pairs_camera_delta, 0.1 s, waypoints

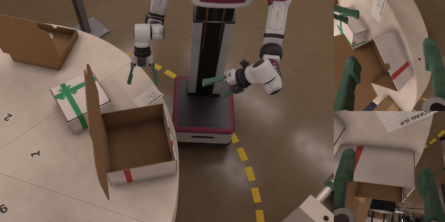R -100 -125 1403, -1 86 51, 100 3 -3, 100. L 184 -85 1261, -64 24 73, 75 37 55, 100. Camera 1272, -1 -53 -85

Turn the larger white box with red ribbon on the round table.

R: position x=+0 y=+4 z=+8 rotation rx=+0.4 ry=+0.7 rz=+0.4 | L: position x=+1 y=+0 z=+1 rotation rx=+0.2 ry=-0.6 rz=-0.5
